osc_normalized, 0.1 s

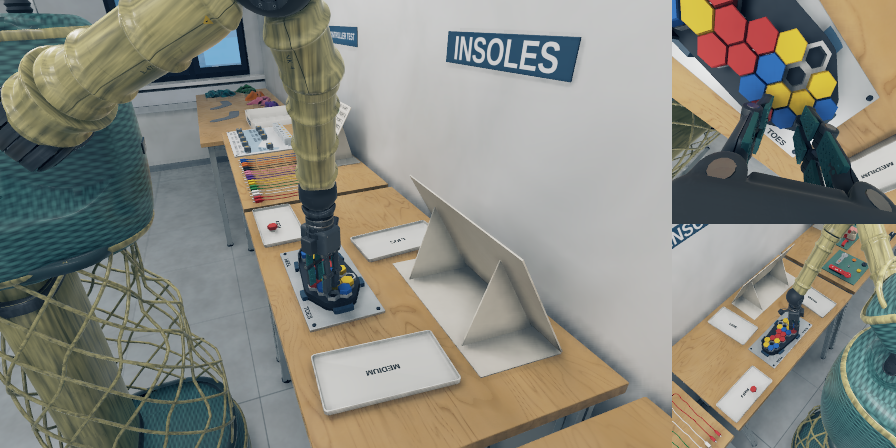R 545 -276 71, -1 -1 -100, 48 -88 0, 39. Base. Camera 329 -1034 641, 28 84 -47, 94 -34 -4

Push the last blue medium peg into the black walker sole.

[0.000, 0.000, -0.002, 0.000, 0.000, 0.000, 0.28, 0.000, 0.000, 0.000]
